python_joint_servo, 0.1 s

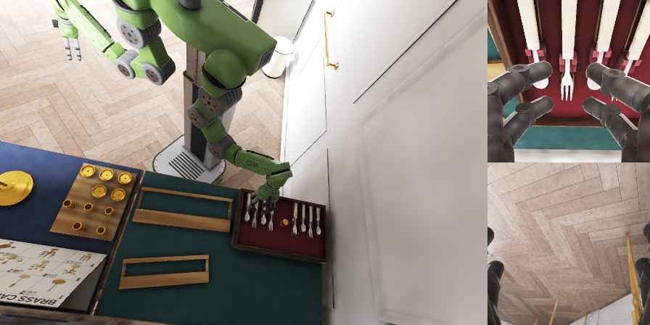R joints 76 -22 75 75 125 142 -12, 187 -619 188, 8 -30 -95, 49 84 -23, 126, tips 18 -74 147, 18 74 147, -18 74 147, -18 -74 147. L joints 91 -20 51 96 125 160 -31, 138 560 126, 24 15 -96, -53 85 0, 29, tips 18 23 146, 18 -22 146, -18 -22 146, -18 22 146. Torso joints 670. Base. Camera 529 501 1100, -46 -12 -88, -63 75 22
right.servo_j([1.324, -0.380, 1.309, 1.303, 2.182, 2.473, -0.218])
right.gripper.move(0.126)
right.move_thumb(0.018, -0.074, 0.147)
right.move_index(0.018, 0.074, 0.147)
right.move_middle(-0.018, 0.074, 0.147)
right.move_ring(-0.018, -0.074, 0.147)
left.servo_j([1.582, -0.357, 0.899, 1.672, 2.189, 2.791, -0.534])
left.gripper.move(0.029)
left.move_thumb(0.018, 0.023, 0.146)
left.move_index(0.018, -0.022, 0.146)
left.move_middle(-0.018, -0.022, 0.146)
left.move_ring(-0.018, 0.022, 0.146)
torso.move(0.670)
base.move(0.000, 0.000, 0.000)

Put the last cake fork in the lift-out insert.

left.servo_j([1.628, -0.456, 1.061, 1.616, 2.129, 2.867, -0.642])
left.gripper.move(0.057)
left.move_thumb(0.018, 0.038, 0.146)
left.move_index(0.018, -0.038, 0.146)
left.move_middle(-0.018, -0.038, 0.146)
left.move_ring(-0.018, 0.038, 0.146)
